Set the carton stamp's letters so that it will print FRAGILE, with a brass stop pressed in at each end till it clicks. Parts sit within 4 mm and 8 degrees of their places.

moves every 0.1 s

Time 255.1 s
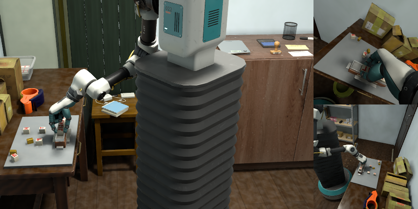C527 R408722624502599483400500490010t515529624i515564626m506544565r490542558l478541552e493665686

Rt501507498i501494498r500500502
R500500498i501493498r500501500
Rm500501499r500500499
Rt501511498i502489497l501501499
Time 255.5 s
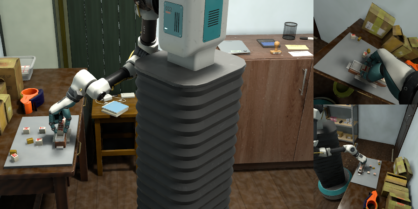C527 R408723624502599483400500490010t515529624i515564625m506544566r490542559l478540554e493666686

Rt502518495i503482494r500500499
Rt502523493i504478492m500500499r500501498l500501499
Rt502521493i503479492m500500498l500500499
Rt501510497i501489497m500500499r500500499
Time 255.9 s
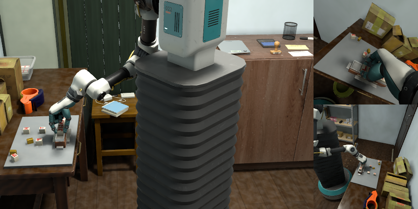C527 R408723624502599483400500490008t515530624i517563625m506544565r490543557l478541552e493666686

Rt500499500i499500500m500500501r500499501l500500501
R500500499t500497500i500502500
Rt500496500i500504500
Rt500493500i500507500m500500502r500500502l500500501
